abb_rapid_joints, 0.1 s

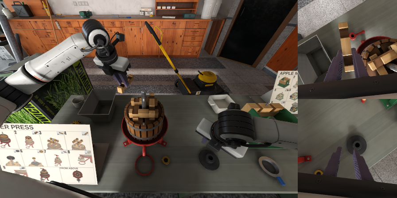R joints 83 40 -96 127 -120 94 116, 410 -170 180, 31 -16 -94, -48 -88 0, 31. L joints 72 48 -55 102 -113 98 38, 553 259 308, 37 -1 -93, -12 -99 -3, 23. Torso joints 394. Base. Head 15 44. Camera 149 21 637, 69 19 -70, 26 -97 0
T_ROB_R: MoveAbsJ [82.5,40.0,-96.1,126.8,-119.6,93.7,116.5], vmax, fine, tool0;
T_ROB_R: g_MoveTo 31.2;
T_ROB_L: MoveAbsJ [72.4,47.8,-55.2,102.4,-113.5,97.9,37.8], vmax, fine, tool0;
T_ROB_L: g_MoveTo 23.3;
Set_torso [394.0];
Set_base [0.0,0.0,0.0];
Set_head [15.0,44.1];

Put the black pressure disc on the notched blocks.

T_ROB_R: MoveAbsJ [78.4,42.8,-100.2,123.9,-124.8,90.4,120.9], vmax, fine, tool0;
T_ROB_L: MoveAbsJ [73.8,48.3,-53.3,103.0,-109.5,99.2,35.8], vmax, fine, tool0;
T_ROB_L: g_MoveTo 0.0;
